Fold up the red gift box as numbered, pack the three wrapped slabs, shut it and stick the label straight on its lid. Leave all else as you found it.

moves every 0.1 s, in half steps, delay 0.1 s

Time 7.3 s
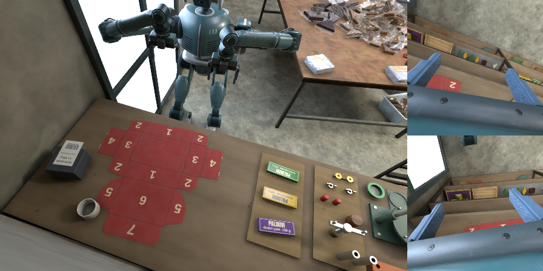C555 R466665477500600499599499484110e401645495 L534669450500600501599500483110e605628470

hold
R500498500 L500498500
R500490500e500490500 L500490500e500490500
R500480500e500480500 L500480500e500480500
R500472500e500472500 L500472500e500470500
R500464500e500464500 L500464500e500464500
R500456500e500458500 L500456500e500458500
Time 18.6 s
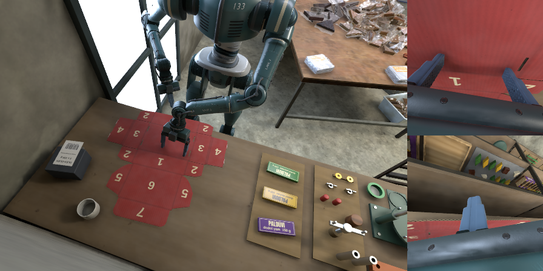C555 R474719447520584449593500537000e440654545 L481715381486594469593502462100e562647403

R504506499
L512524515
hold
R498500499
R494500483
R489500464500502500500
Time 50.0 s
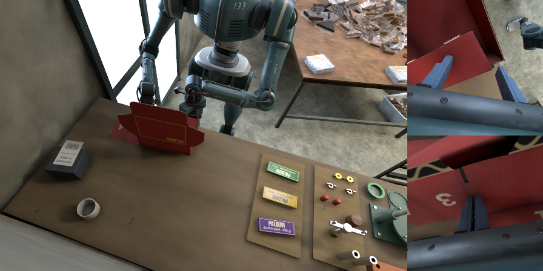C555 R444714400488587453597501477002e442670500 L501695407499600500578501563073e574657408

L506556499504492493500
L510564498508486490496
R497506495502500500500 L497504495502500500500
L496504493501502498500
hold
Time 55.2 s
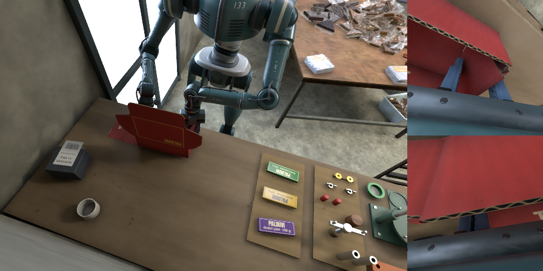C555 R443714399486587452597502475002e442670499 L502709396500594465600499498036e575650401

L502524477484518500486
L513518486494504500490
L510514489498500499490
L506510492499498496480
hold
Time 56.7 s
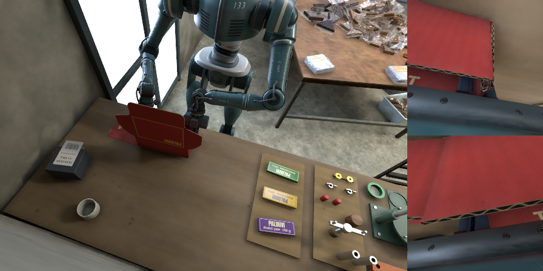C555 R443714399486587452597502475002e442670500 L502712392489588454597500477009e580649400

L508518492496498484506
L508522492497496488506
L508524492498496490506
L509524494498496492506
L507526494
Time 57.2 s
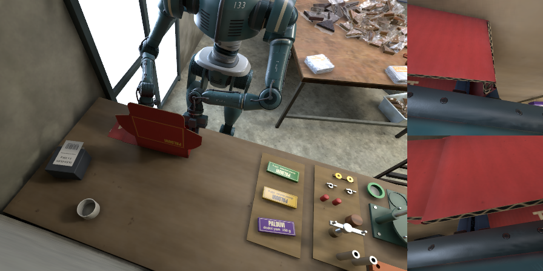C555 R443714399486587452597502475002e442670499 L503713392495588452597492475014e577649400

L507532494
L507536494498498492506
L506540492
L506544492496498493506e487508507
L506546492
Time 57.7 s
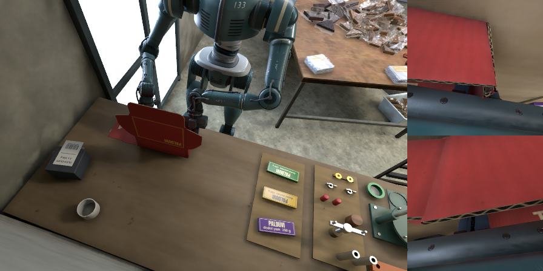C555 R443714399486587452597502475002e442670499 L503713392496588453597491475015e577649401

L504546493495498495506
L504546491
hold
L504544491492498494500
hold
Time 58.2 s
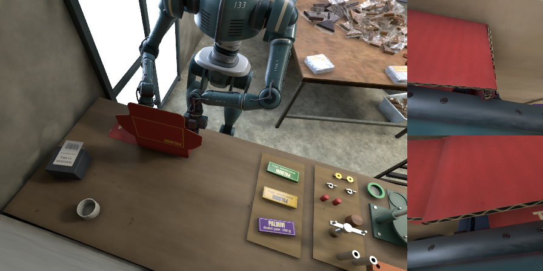C555 R443714399486587452597502475002e442670499 L503714392496589454597491475015e576649400

hold
hold
hold
hold
R505518503 L502528493493498496490
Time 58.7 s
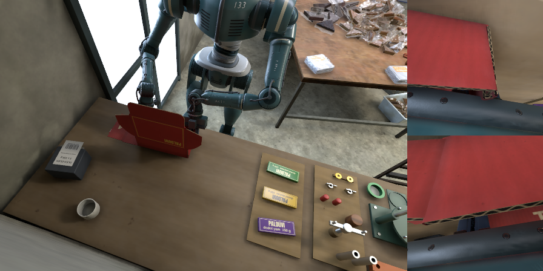C555 R443714399486587452597502475002e442670499 L503714392497589454596491475015e576649400

R505510503503498497513 L501518498
R505508503 L501514498
hold
hold
R506502507504498499500
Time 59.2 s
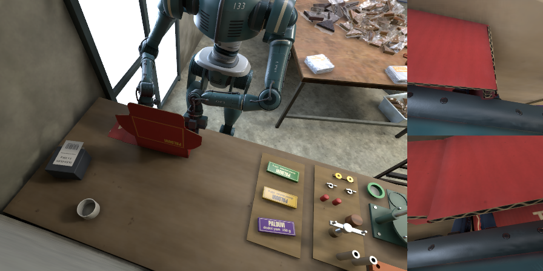C555 R443714399487587453597501476015e442670500 L503714392496589455597492476014e577649400

R512480540513498495500
R508458570523498492500
R466464562523490494500
R421482539520480497484
R397494524518474498500
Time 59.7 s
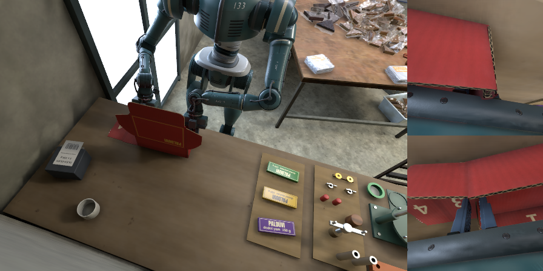C555 R442708410492593464598501480015e436667504 L503714392496589454597492476014e577649401

R397496526516472498500
R430498559516478498500
R468502593514486498500
R502504607508492498500
R529502604504498499500
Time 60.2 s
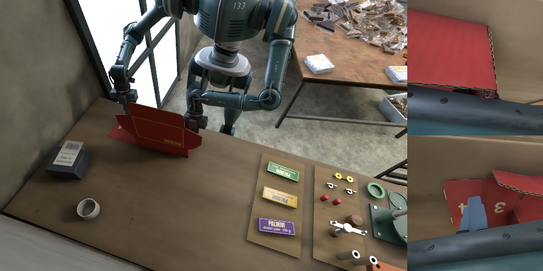C555 R422706425500598478600500501000e423655513 L503714392496589455597492476014e577649400

R556502589
R574502564
R573506502
R556510443
R509510421504500499500
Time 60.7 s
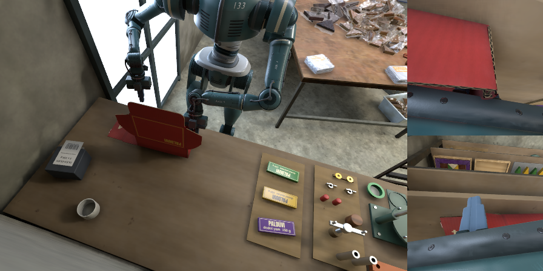C555 R437707444500598479600500502000e424650529 L503714392496589454597492476014e577649401

R468508430510500499500
R462508433512500499500
R479508433512500499500
R498508435513498501500
R513506437513498501500
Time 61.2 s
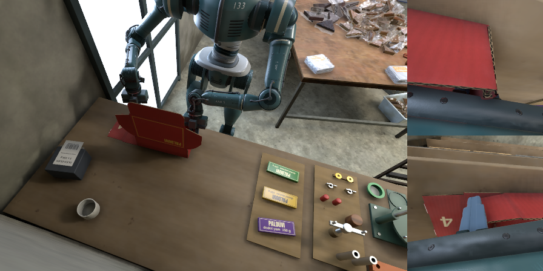C555 R434709424501599488600499501000e427659506 L503714392496589455597492476014e577649400

R533506442513500501500 L501514498
R549506450511502501500
R558506467508500500500
R559504481506500500500
R557504498506500500500
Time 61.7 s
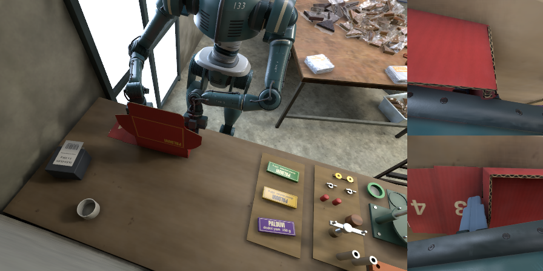C555 R444710410500600499600500502000e434663485 L503714392496589455597492476014e577649401

R556506510
R552506524504500499500
R543506532504500499500
R524504523
R505496503
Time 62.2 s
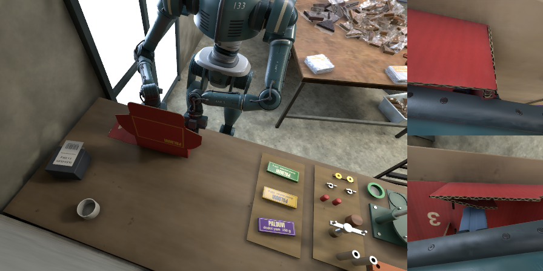C555 R458711414500600503600500502000e439666485 L503714392496589455597492476014e577649401

R488460476496508499500
R468420455486516502500
R450410465476526502500
R433424488472534503500
R404458506482528502500
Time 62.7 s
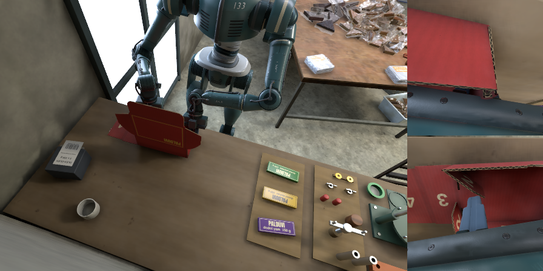C555 R453697409499600492600500490000e437664483 L503714392495589455597493475014e577649400

R382492514494516500500
R372516514503506497500
R372526516508502498500
R374532517510500499500
R380540516512500499500
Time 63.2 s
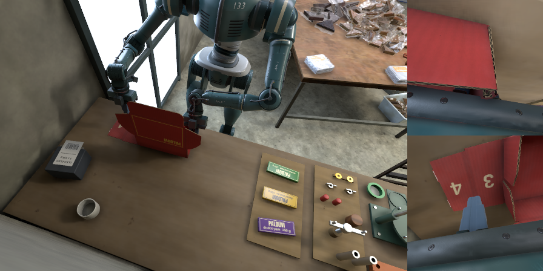C555 R422694412498599487597499476000e426658492 L503714392495589455597493475014e577649400

R404568512516500496500
R434590508517500496500
R468564504512498499500
R492522500
R500504498500500502500
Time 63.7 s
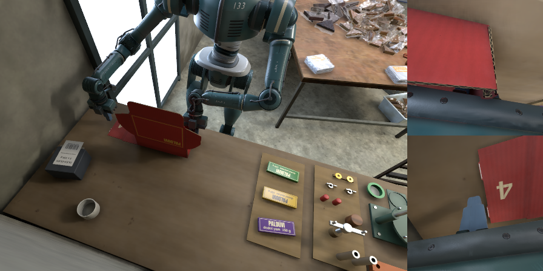C555 R400710416501600500597499476000e424654487 L503714392495589455597493475014e577649400

hold
R502506500
R503520505500502500500
R505534511500504500500
R506534507
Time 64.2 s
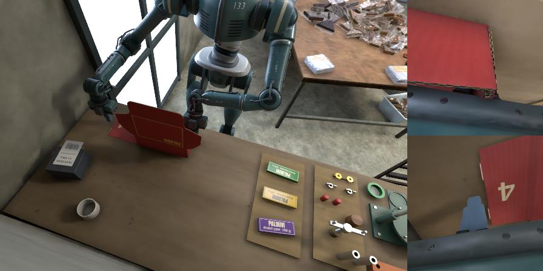C555 R400712416500600500597500475000e424655487 L503714392495589455597493475014e577649400

R506526500
R514514497
R519510495
R521510495
hold
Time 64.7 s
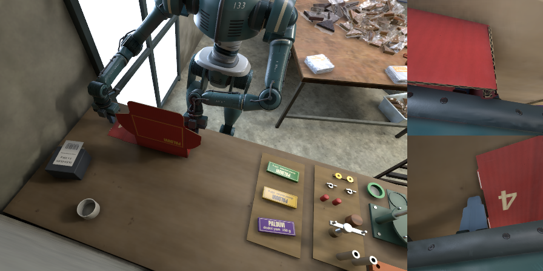C555 R402716417499600500596501474000e426656488 L503714392495589455597493476014e577649400

hold
hold
R509498496500500492500
R509484496499500488500
R509464496498500490500
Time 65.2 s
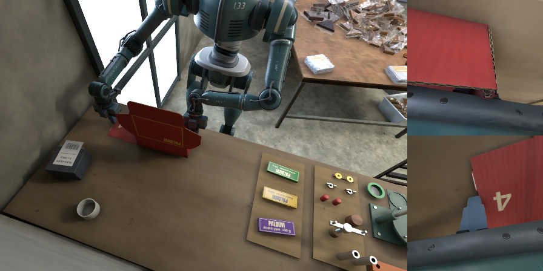C555 R403715417502600500596498473000e426657488 L503714392495589455597493475014e577649400

R519450493498498490500
R534448487498498490500
R538460486498500492500
R496500499498500492500
R452542512498500492500
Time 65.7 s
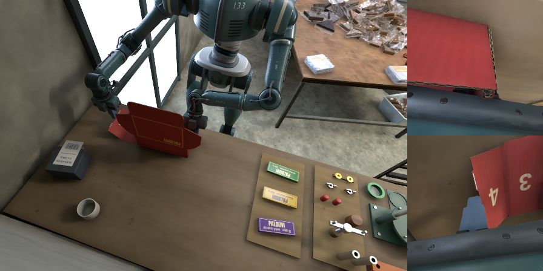C555 R408704415508600498596492474000e424655488 L503714392495589455597493476014e577649400

R455558511498500492500
R484552502497500488500
R515526494494500477500
R531496490491500463500
R534468489487502458500
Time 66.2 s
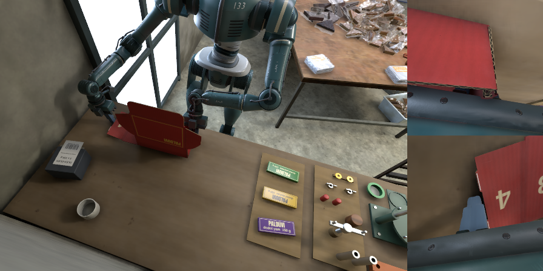C555 R404714416523597494594476475000e425655487 L503714392495589455597493476014e577649400

R538450488487502458500
R544444487484504471500
R544444487481508490500
R547438488480510511500
R552436487480512528510
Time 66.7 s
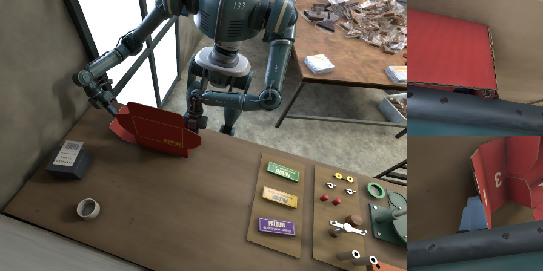C555 R413700414543587478585452477000e425656490 L503714392495589455597493476014e577649400

R558442485481512538508e519522549
R558450483482510544519e521520534
R560460483482508542500
R560470483482506535523
R560480483487502530500
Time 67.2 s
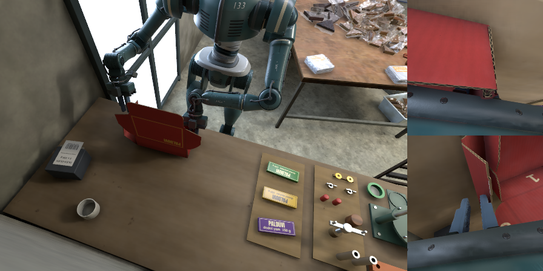C555 R429685410506591459595483474023e430662502 L503714392495589455597493476014e577649400

R558488483492500525520
R552500485495500514500
R548512486498500500519
R536526489497500488500
R525538492495500479515
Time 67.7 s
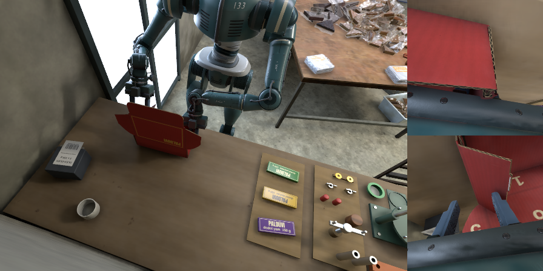C555 R444684406493588453596494474059e435666500 L503714392495589455597493476014e577649400

R516544496495498470500
R512542497492498469507
R506540499493500473500
R504536499494500477494
R501530496497500486500
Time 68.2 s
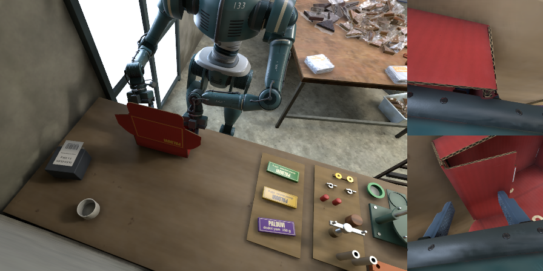C555 R448695405516583447591467476074e440669506 L503714392495589455597493476014e577649400

R499528490501500498488
R498530492505500513500
R495536497506500525490
R494538500508500531500
R496540501510500531492
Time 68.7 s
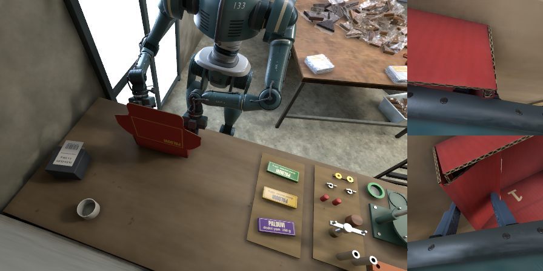C555 R447703404509585449594476475051e442670506 L503714392495589455597493476014e577649400

R494538500510500531500
R492534500507500529490
R488526503505500519500
R484518504502500508483
R481510505
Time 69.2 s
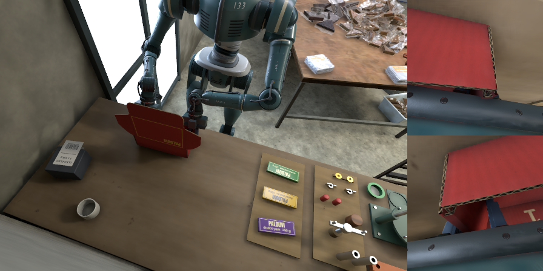C555 R445711404488588455597500474030e445671503 L503714392495589455597493476014e577649400

R477506506502500500473
R478506503
hold
R492506500
hold
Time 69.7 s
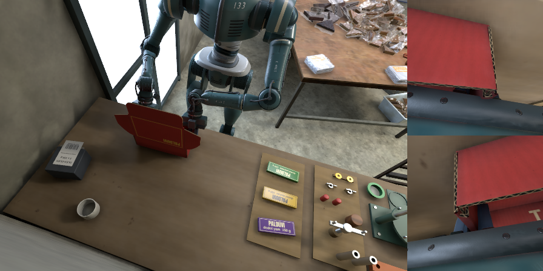C555 R443711405488588455597500474009e443671504 L502714392495589455597493475014e577649401

hold
R492508500502500508506
R492512500504500516500
R490514501504502516500
R490518501503502512506
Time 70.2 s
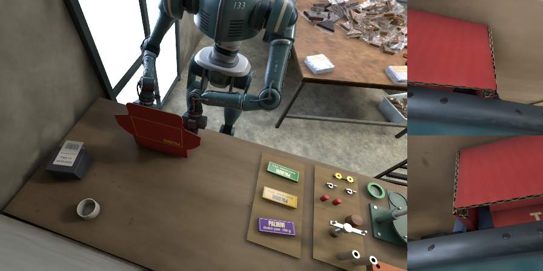C555 R443711405483588456597506475011e444671504 L502714392495589455597493475014e577649401

R490520502504502507506
R490520502503502505506
R492520502
R492518502503502505506
R492522502
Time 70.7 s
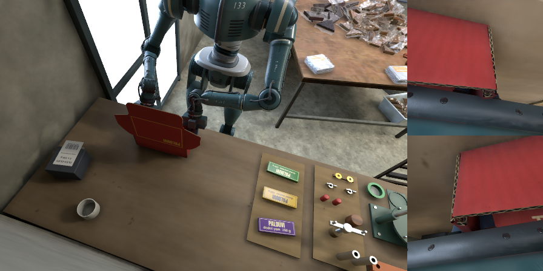C555 R442713405481588456596508475013e444671503 L502714392495589455597493475014e577649401

R494528501
R494532501
R494538501
R494538501
R494540501
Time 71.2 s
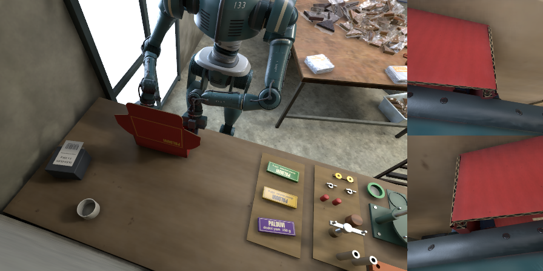C555 R442713405481588456596508475013e444671503 L502714392495589456597493476014e576649401

R496540501
hold
hold
hold
hold
R500520500497502495490 L501508498492500502500
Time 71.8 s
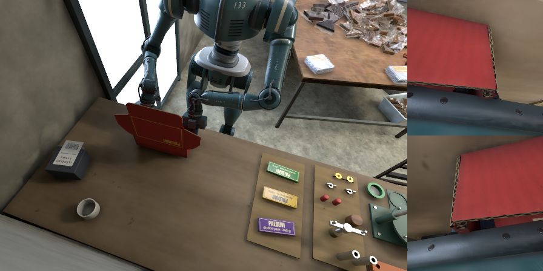C555 R442713405481588457596508475013e444671503 L502714392495589456597493476014e576649401

R504504499494502485529 L497504497495502512528
R503500497493500487500 L497502497494504510500
R501502498
hold
hold
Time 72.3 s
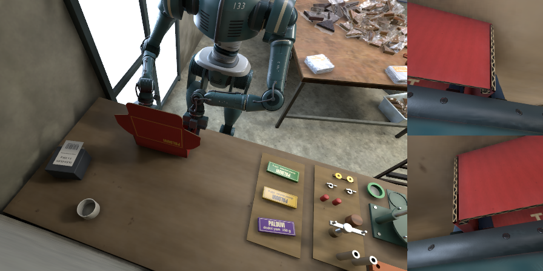C555 R443713405488589456597500474010e444671504 L502713392489589455597500475030e580649400

hold
hold
hold
hold
hold
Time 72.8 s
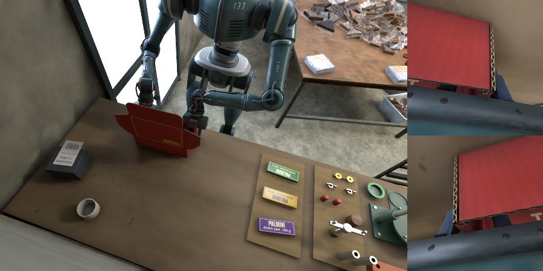C555 R443713405488589455597500474042e444671504 L502713392489588455597499475042e579649400

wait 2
R504466516 L505462521e504488491
R508428531 L512414540498500500488e508478482
R509410535 L524394537e517472479
R509414537500502498488 L543404522498502500500e534470479
R502416539496512501500 L572438490498504500500e573466479
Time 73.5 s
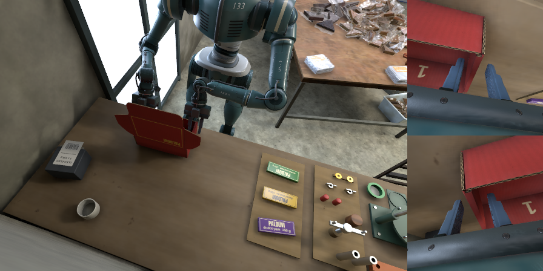C555 R444700410488588455597500474042e441669508 L505698398489588454597499474032e582645397

R496424540494520501500 L597470461498504500500e612464486
R496454526496514501500 L608484448498506500500e630458498
R498484509 L610488445498506500500e633452512
L608488448498506500500e626446526
L608488446498506500500
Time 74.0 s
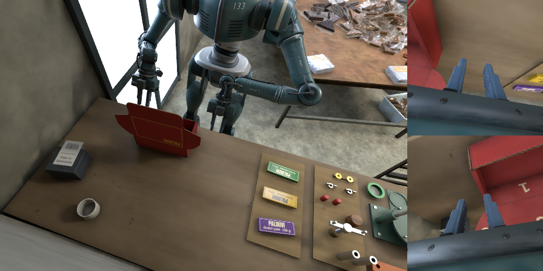C555 R444685418482587453594500465030e439668511 L530688388486587453595499469030e611634395

L610488445500506500500
L603488451500504500500
L562492470
hold
L500502498
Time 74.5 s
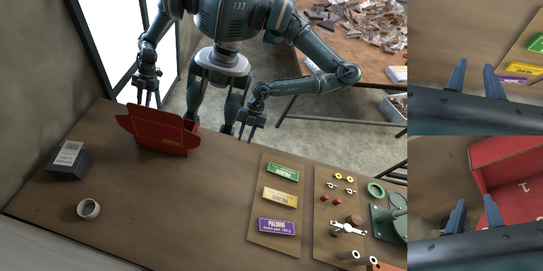C555 R444685418483587453594500465030e439668511 L556685375483586453594499465030e639620407

hold
hold
hold
R502500500 L500500502
R502498500 L503502503
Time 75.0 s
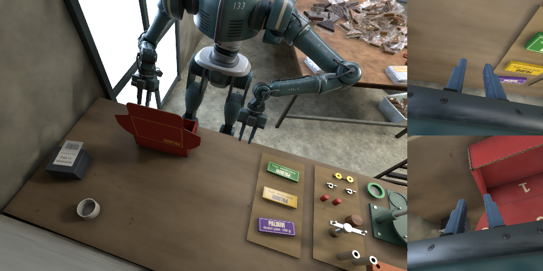C555 R444685418483587453594500465030e439668511 L556685375483586452594499465030e639620407

hold
hold
hold
B499501497
B498504487
B497509474
